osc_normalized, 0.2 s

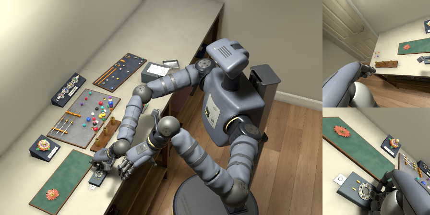R 648 2 21, 3 -2 -100, 79 -61 4, 14, tips 18 27 106, 18 67 108, 7 44 72, -10 39 63, -21 39 57. L 531 301 374, 0 0 -100, -100 0 0, 96, tips 15 12 123, 21 -106 124, 4 -106 125, -13 -107 122, -28 -104 102. Base. Camera 676 1073 1420, -20 -69 -69, -96 27 1

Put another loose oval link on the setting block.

[0.007, -0.002, 0.056, 0.000, 0.000, 0.000, 0.71, 0.000, 0.000, 0.000, 0.000, 0.000, 0.000, 0.000, 0.000, 0.000, 0.000, -0.005, 0.009, 0.000, 0.000, 0.000, 0.000, 0.000, 0.000, 0.000, 0.000, 0.000, -1.00, 0.000, 0.000, 0.000, 0.000, 0.000, 0.000, 0.000, 0.000, 0.000, 0.000, 0.000, 0.000, 0.000, 0.000, 0.000, 0.000, 0.000, 0.000]
